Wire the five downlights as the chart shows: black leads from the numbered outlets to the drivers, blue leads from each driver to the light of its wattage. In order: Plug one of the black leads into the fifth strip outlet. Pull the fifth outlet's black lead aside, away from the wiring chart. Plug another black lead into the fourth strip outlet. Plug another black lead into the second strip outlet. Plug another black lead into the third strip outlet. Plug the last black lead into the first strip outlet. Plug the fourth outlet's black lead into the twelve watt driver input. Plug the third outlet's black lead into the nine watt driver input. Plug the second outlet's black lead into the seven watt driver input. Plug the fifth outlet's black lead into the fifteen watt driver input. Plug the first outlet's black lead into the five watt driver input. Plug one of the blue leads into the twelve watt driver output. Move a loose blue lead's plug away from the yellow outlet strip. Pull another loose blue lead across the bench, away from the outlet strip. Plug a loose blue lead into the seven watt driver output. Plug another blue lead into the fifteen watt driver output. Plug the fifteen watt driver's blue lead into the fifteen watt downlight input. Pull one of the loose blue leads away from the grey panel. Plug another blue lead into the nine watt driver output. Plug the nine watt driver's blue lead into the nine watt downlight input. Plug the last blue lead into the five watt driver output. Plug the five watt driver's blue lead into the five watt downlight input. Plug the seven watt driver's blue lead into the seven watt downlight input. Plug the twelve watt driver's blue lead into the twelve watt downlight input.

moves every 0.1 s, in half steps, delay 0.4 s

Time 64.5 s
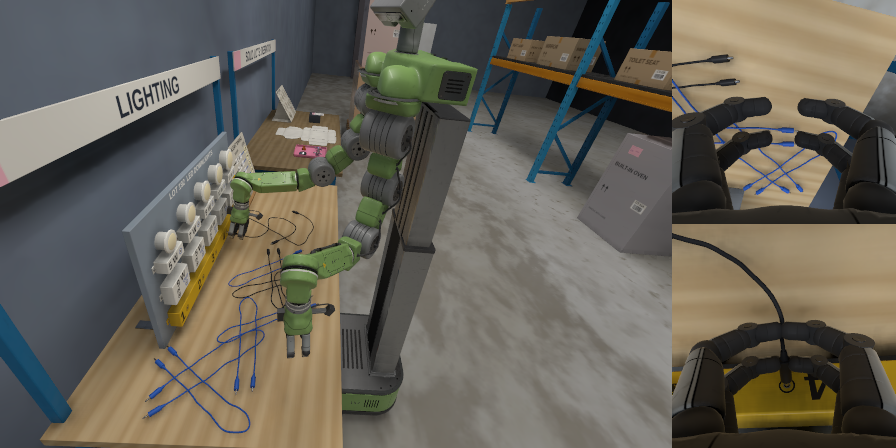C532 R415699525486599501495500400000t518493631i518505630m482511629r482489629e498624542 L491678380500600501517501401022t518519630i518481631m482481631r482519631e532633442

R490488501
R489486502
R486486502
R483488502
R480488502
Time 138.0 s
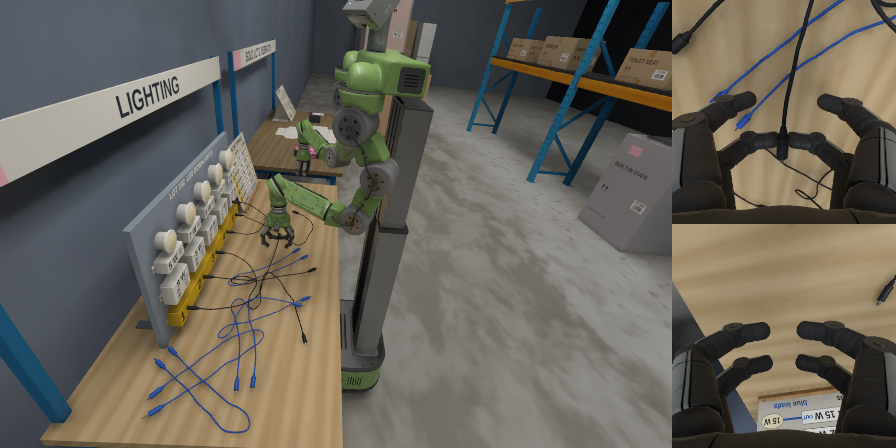C532 R473678649500600500482500402022t518481631i518519631m482519631r482480631e515624586 L460687505499600501400499493058t519539642i518465644m482488629r482511629e531634474

L403494445501476501500
L414496430501476501500
L432496416501474501500
L462496402500470503500
L489496391501468504500
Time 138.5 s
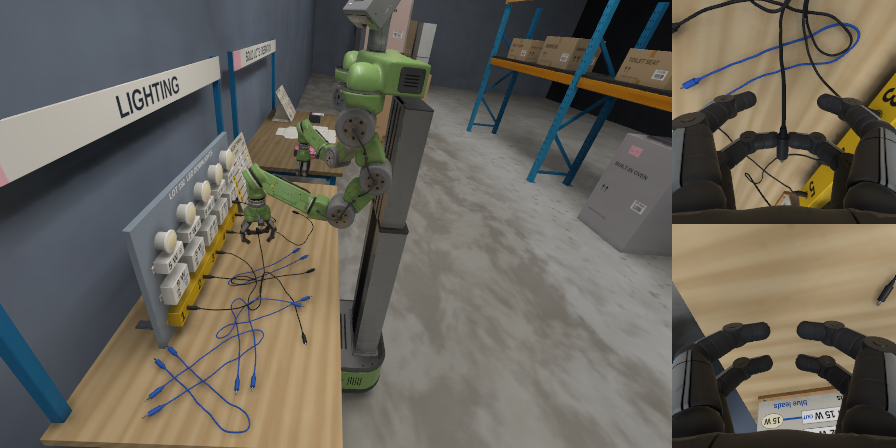C532 R473678649500600500482500402022t518481631i518519631m482519631r482480631e515624586 L441676492499600504406501466058t519539642i518465644m482488629r482511629e518631479

L508496387501468504500
L519496388500466503500
L529496389500464503500
L535496393500462503500
L543496396501458501500
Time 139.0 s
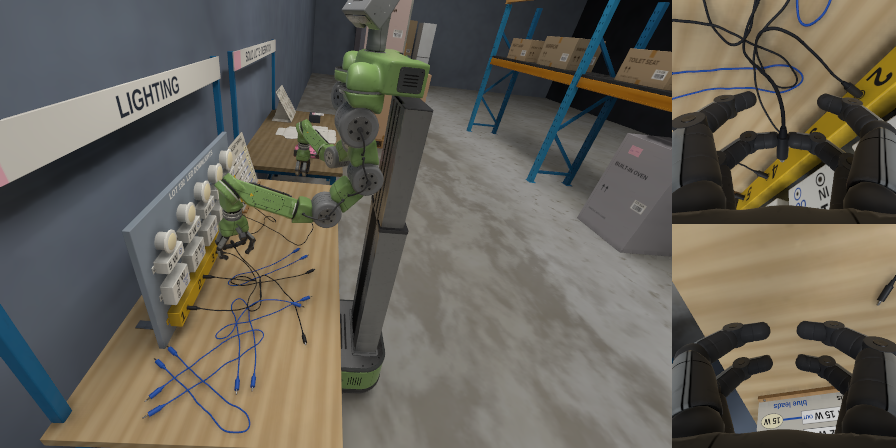C532 R473678649500600500482500402022t518481631i518519631m482519631r482480631e515624586 L429675467497600506418501443058t519539642i518465644m482488629r482511629e505630476

L550496398501454501500
Re500498500 L558496401500448503500e516508488
L555496406498444504500
L518500416498446504500
L472504428500450503500
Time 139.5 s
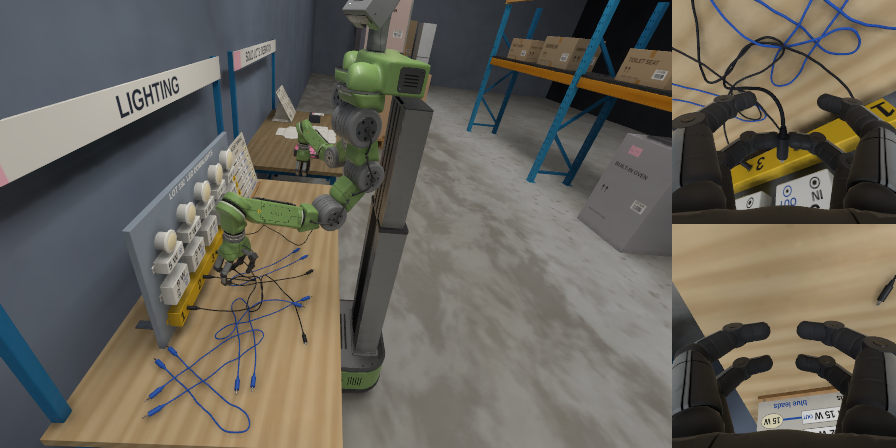C532 R473678649500600500482500402022t518481631i518519631m482519631r482480631e515624586 L437674437493600506444501417058t519539642i518465644m482488629r482511629e507629471

L430514453500462503500
L403518477499476501500
L401518496499486501500
L415514502497490503500
L442508504497492503500
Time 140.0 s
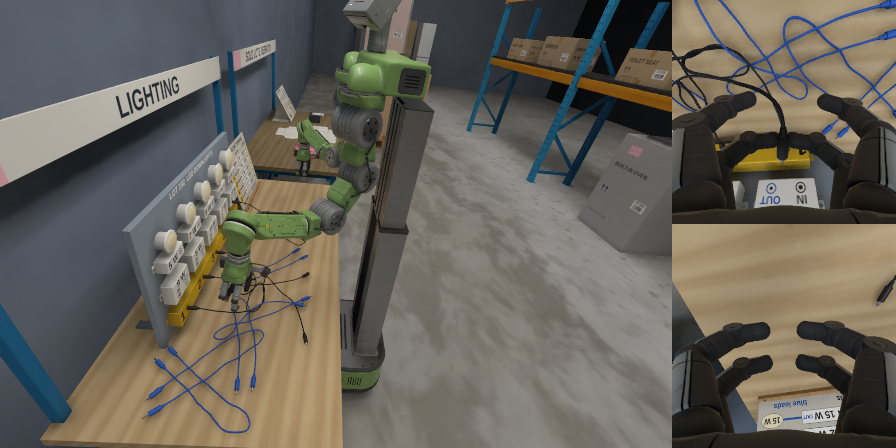C532 R473677649500600500482500402022t518481631i518519631m482519631r482480631e515623586 L440674415487599503489501401058t519539642i518465644m482488629r482511629e505630465

L464504503
L483502502
hold
hold
hold
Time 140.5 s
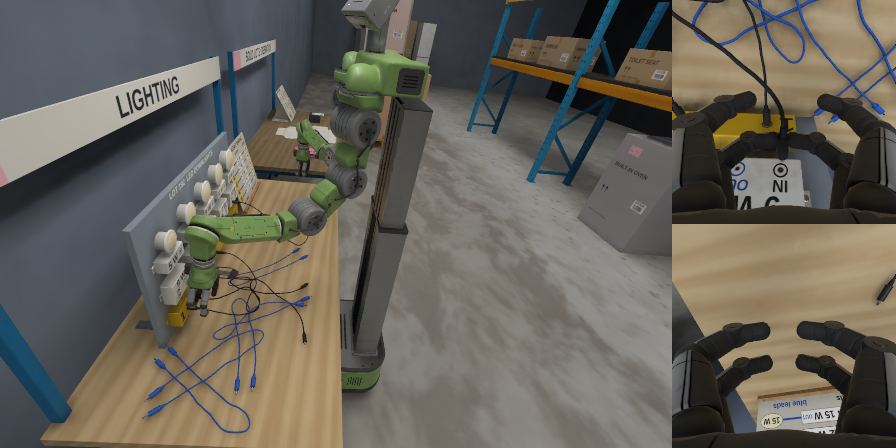C532 R473678649500600500482500402022t518481631i518519631m482519631r482480631e515623585 L418679413487599500501501400058t519539642i518465644m482488629r482511629e489626457

hold
hold
hold
hold
hold
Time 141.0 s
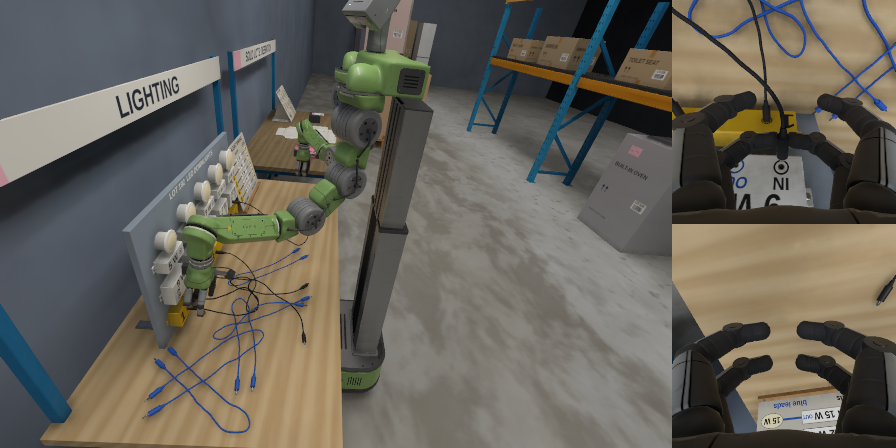C532 R473677649500600500482500402022t518481631i518519631m482519631r482480631e515623586 L417679413486599500501500400058t519539642i518465644m482488629r482511629e489626457

L500496500
L496494501
L493494501
L493498501
L494500500
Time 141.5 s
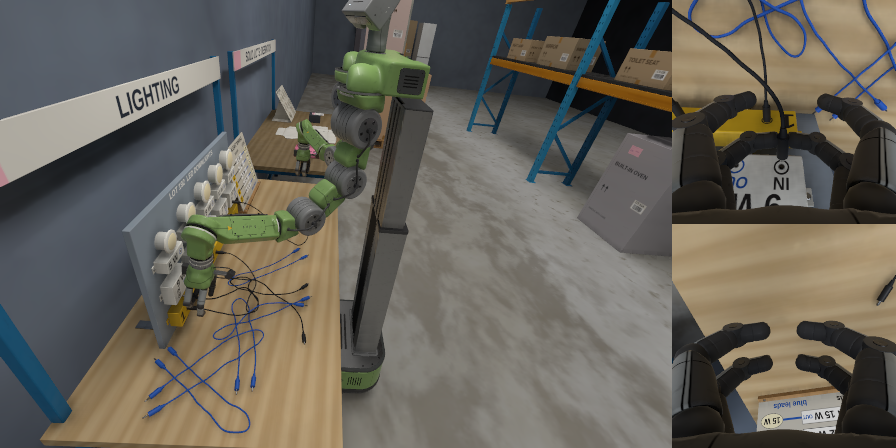C532 R473677649500600500482500402022t518481631i518519631m482519631r482480631e515623586 L417679413486599500501500400058t519539642i518465644m482488629r482511629e489626457

L494498500
L494494500
L494492500500500503500
L494488500
L494486500
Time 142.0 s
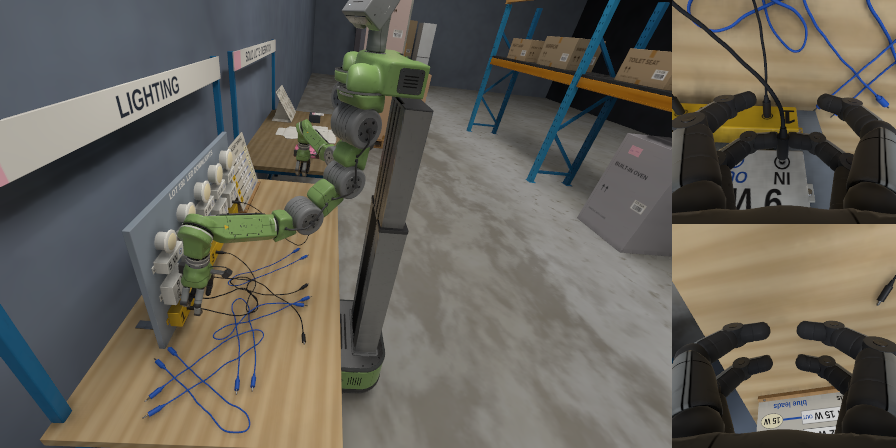C532 R473677649500600500482500402022t518481631i518519631m482519631r482480631e515623586 L415679413486599500501500400058t519539642i518465644m482488629r482510629e487625456

L490488501
L487492501
L486494499
L483492499
L480490499
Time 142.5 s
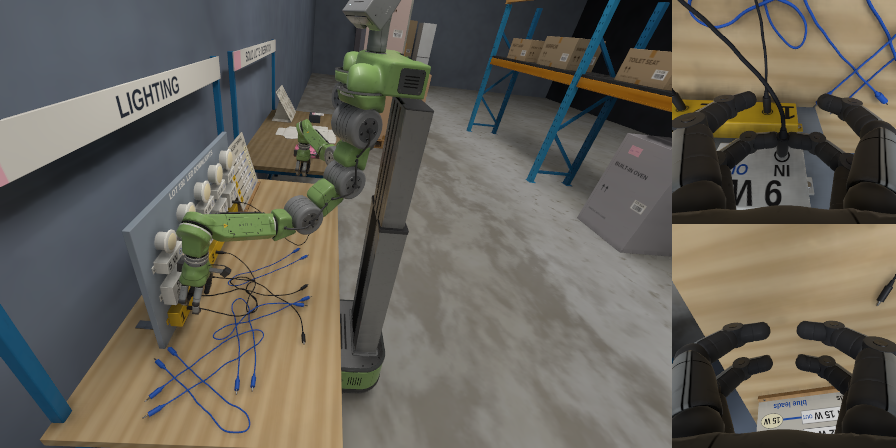C532 R473677649500600500482500402022t518481631i518519631m482519631r482480631e515623586 L414677413486599500501500400058t519539642i518465644m482488629r482511629e487624456

L477488499
hold
L482492501
L487494501
L490496501
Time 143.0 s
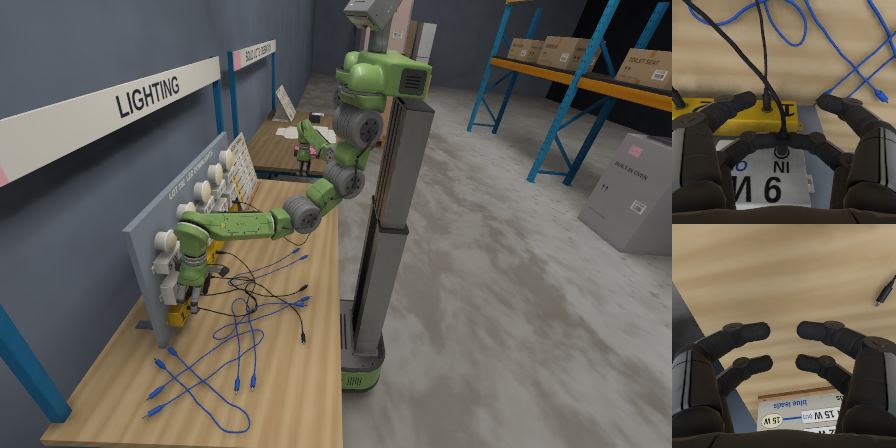C532 R473677649499600500482500402022t518481631i518519631m482519631r482480631e515623586 L413677413486599500501500400058t519539642i518465644m482488629r482510629e485623455

L494498500
L497500500
L499500501
hold
hold
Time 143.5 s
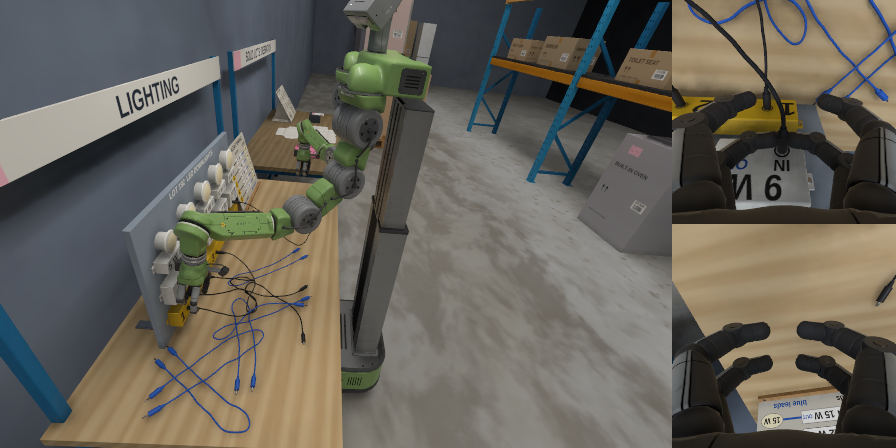C532 R473677649500600500482500402022t518481631i518519631m482519631r482480631e515623586 L413677413486599500501500400058t519539642i518465644m482488629r482510629e485623455

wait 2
L499500501
L499502501
L500502500
L497502500
L492500500
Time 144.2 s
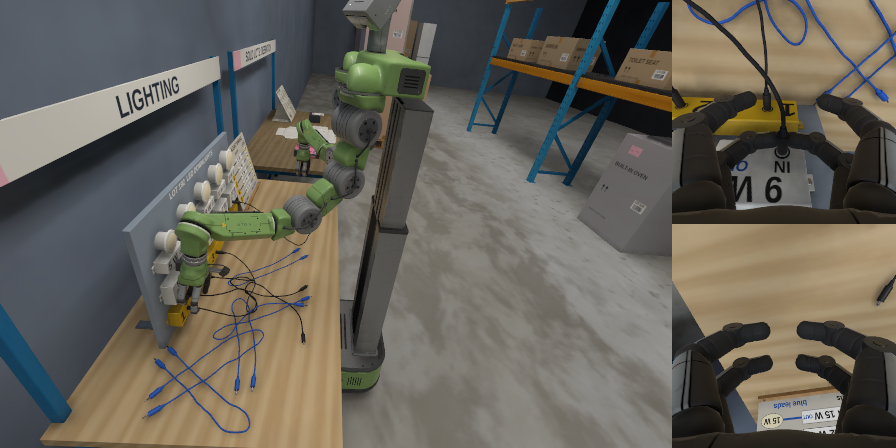C532 R473677649500600500482500402022t518481631i518519631m482519631r482480631e515623586 L413677413485599500501500400058t519539642i518465644m482488629r482510629e486624456

L489498499
L486498499
L482498501
L479498500
L479500500
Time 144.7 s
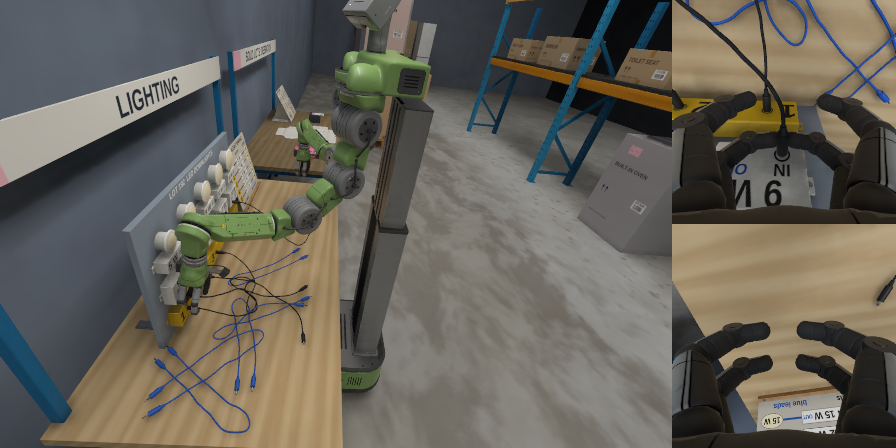C532 R473677649500600500482500402022t518481631i518519631m482519631r482480631e515623586 L413678413486599500501500400058t519539642i518465644m482488629r482510629e486624456

L479500500
hold
L483500499
L487498501
L492498500
